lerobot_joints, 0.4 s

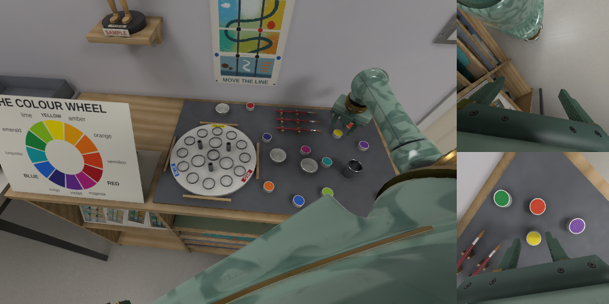R joints 1 44 23 82 70 -110 -96, 333 -628 872, 6 -16 -99, -95 -32 0, 50. L joints -24 14 -5 108 36 -86 43, 223 275 705, 10 -2 -99, -16 99 -4, 110. Torso joints 401. Base. Head -30 55. Camera 107 -36 1427, 50 -29 -82, -50 -87 0
{"right_j1.pos": 1.3, "right_j2.pos": 43.9, "right_j3.pos": 23.5, "right_j4.pos": 81.9, "right_j5.pos": 70.1, "right_j6.pos": -110.3, "right_j7.pos": -96.2, "right_grip.pos": 46, "left_j1.pos": -24.0, "left_j2.pos": 14.3, "left_j3.pos": -4.7, "left_j4.pos": 107.6, "left_j5.pos": 35.6, "left_j6.pos": -85.6, "left_j7.pos": 43.0, "left_grip.pos": 100, "t1.pos": 401.3, "forward.pos": 0.0, "left.pos": 0.0, "turn_left.pos": 0.0, "pan.pos": -30.1, "tilt.pos": 55.1}

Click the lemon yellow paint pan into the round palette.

{"right_j1.pos": 1.3, "right_j2.pos": 43.2, "right_j3.pos": 22.4, "right_j4.pos": 79.8, "right_j5.pos": 67.9, "right_j6.pos": -106.8, "right_j7.pos": -98.3, "right_grip.pos": 46, "left_j1.pos": -24.0, "left_j2.pos": 14.3, "left_j3.pos": -4.7, "left_j4.pos": 107.6, "left_j5.pos": 35.6, "left_j6.pos": -85.6, "left_j7.pos": 43.0, "left_grip.pos": 100, "t1.pos": 401.3, "forward.pos": 0.2, "left.pos": 0.2, "turn_left.pos": 0.0, "pan.pos": -30.0, "tilt.pos": 55.1}
